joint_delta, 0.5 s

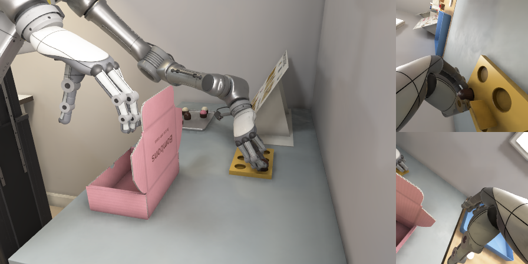R joints 16 27 -10 144 20 -116 34, 491 -277 268, 0 0 -100, 100 0 0, 104, tips 9 -10 133, 25 112 135, 7 113 135, -11 113 131. L joints 36 23 -40 77 59 -43 -75, 741 79 34, 59 -5 -81, 6 100 -2, 22, tips 15 -32 134, 26 -69 136, 7 -70 135, -11 -46 60. Torso joints 833. Base. Camera 773 -688 431, -25 89 -38, 97 26 -2

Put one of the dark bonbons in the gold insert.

L500500500500501499501502t500501500i500499500m500499500r500501500 B500500500
